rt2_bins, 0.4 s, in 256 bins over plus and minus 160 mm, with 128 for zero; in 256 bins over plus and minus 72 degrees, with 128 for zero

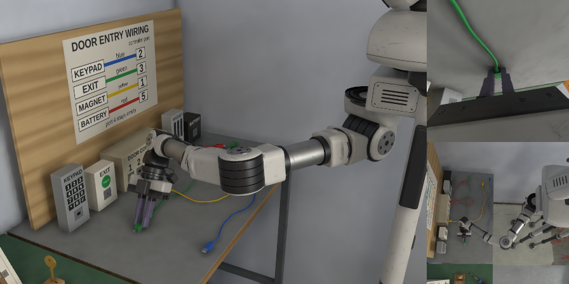R 749 267 16, -3 51 -86, -100 -6 1, 15. Base. Camera 84 1038 692, 45 -80 -40, -87 -49 0

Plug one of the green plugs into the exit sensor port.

0 132 126 151 128 128 117 255 128 128 128
